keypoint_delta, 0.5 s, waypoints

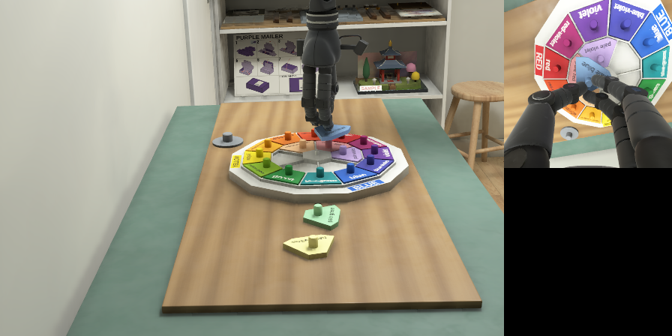R 122 406 1308, 0 100 1, -36 1 -93, 0, tips 0 -12 175, 15 15 178, -15 2 174. Base. Camera 510, -2 36 93, 100 4 0

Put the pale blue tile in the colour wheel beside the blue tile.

R502508425504500496496500500t500509496i500487495m500498499 B500501500
